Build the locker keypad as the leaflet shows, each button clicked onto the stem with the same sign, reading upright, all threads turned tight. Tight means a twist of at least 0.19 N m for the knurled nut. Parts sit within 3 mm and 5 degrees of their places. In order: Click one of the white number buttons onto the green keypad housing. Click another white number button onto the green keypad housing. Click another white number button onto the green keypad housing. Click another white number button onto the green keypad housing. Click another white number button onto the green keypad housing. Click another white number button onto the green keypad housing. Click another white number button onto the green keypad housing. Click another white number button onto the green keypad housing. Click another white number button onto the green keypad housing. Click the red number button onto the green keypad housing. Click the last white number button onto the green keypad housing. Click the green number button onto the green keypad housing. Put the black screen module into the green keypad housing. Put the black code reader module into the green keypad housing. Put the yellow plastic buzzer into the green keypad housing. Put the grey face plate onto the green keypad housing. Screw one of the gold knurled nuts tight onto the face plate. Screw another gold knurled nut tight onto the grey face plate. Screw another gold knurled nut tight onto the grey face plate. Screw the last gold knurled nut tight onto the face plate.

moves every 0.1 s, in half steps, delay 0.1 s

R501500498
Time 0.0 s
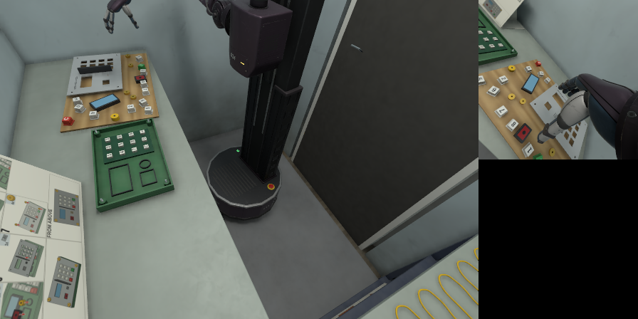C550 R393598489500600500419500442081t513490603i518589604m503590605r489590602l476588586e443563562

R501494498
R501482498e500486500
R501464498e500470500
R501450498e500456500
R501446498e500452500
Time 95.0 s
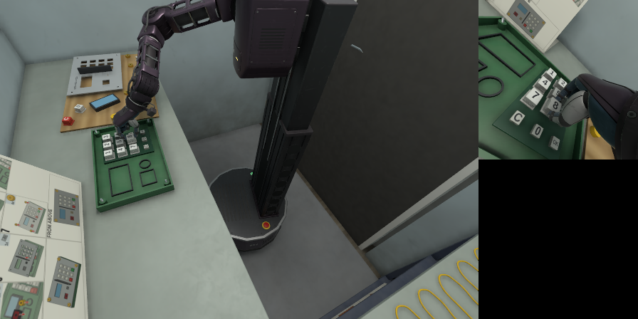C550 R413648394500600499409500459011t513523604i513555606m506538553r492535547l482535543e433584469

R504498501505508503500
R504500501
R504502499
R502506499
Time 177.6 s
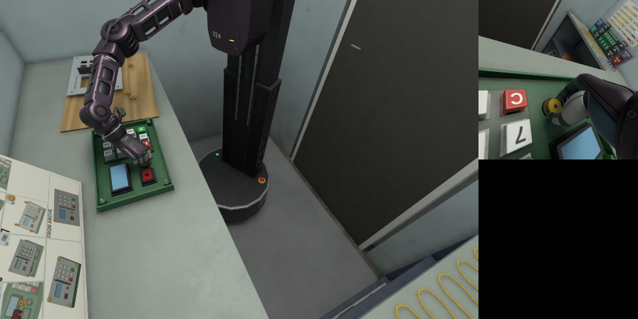C550 R429655371500600501593500464014t513520605i512557605m505538553r491535547l482535543e412584436

hold
Rt500510498i502490498r500501500
Rt500503499i501496499r500501500
R502498501t500499500i500501500r500499500
Rt500497500i499503500r500499500
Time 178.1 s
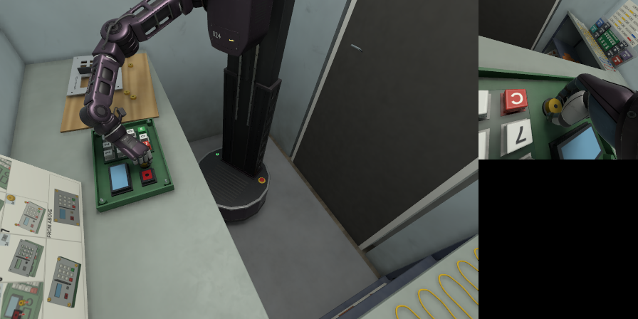C550 R429655371500600501593500464016t513520604i513558606m505538553r491536547l482535543e411584436

R502492499t500495500i499505500
R504484499t500494500i500506500m500499504r500500501l500499501
R504460499t500497500i500503500m500499506r500499505l500499504
R504438501i501501500m500499506e475456509
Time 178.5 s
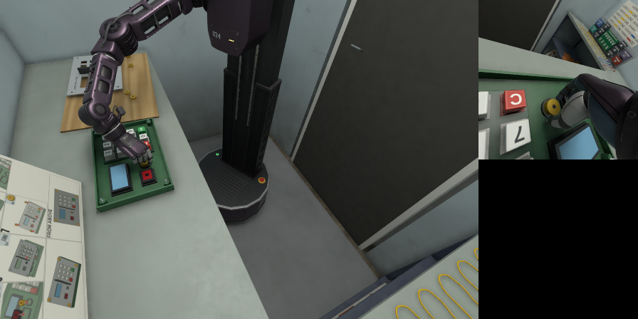C550 R429652371500600501593500464024t512514605i512564606m505537556r491534549l482534544e410582437

R502432501m500500505e475452509
R502444501m500500504r500500502e483460505
R502468501r500500502l500500501e491480505
Rl500500501
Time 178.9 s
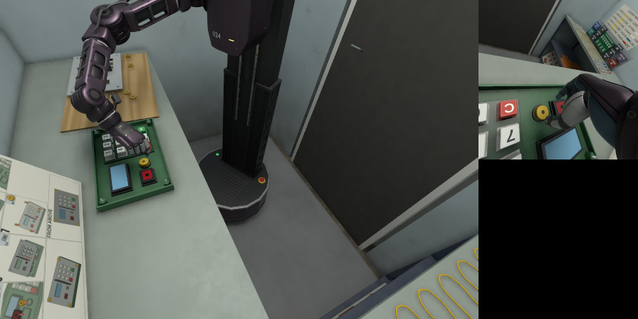C550 R429642371500600501593501464023t512515605i513564606m505536561r492534553l482534547e407576438

R502496501r500500502l500500501
Rr500500502l500500501
hold
Ri500501500m500500501
Rt500494501i501507501m499501510l501500501
Rt500485501i504516501m499511529
